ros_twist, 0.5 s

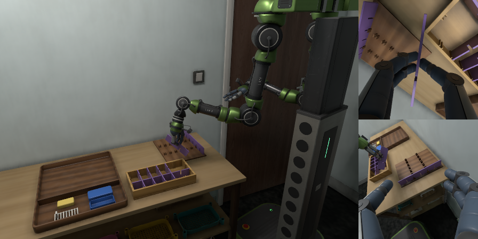R 433 85 1081, 38 79 -48, 84 -51 -19, 90, tips 0 -54 145, 12 53 147, -12 53 147. L 359 530 935, 23 -17 -96, -39 89 -25, 0, tips 0 8 145, 12 -7 147, -12 -8 146. Base. Camera -676 1205 1592, 77 -51 -39, -56 -83 -2

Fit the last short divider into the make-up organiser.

right_twist: {linear: {x: 0.000, y: 0.000, z: 0.000}, angular: {x: 0.00, y: 0.00, z: 0.00}}
right_gripper: {position: 0.090}
right_thumb: {thumb_x: 0.000, thumb_y: 0.000, thumb_z: 0.000}
right_index: {index_x: 0.000, index_y: 0.000, index_z: 0.000}
right_middle: {middle_x: 0.000, middle_y: 0.000, middle_z: 0.000}
left_twist: {linear: {x: -0.105, y: 0.068, z: -0.011}, angular: {x: 0.12, y: 0.78, z: -0.80}}
left_gripper: {position: 0.000}
left_thumb: {thumb_x: 0.000, thumb_y: 0.000, thumb_z: 0.000}
left_index: {index_x: 0.000, index_y: 0.000, index_z: 0.000}
left_middle: {middle_x: 0.000, middle_y: 0.000, middle_z: 0.000}
cmd_vel: {linear: {x: 0.000, y: 0.000}, angular: {z: 0.000}}
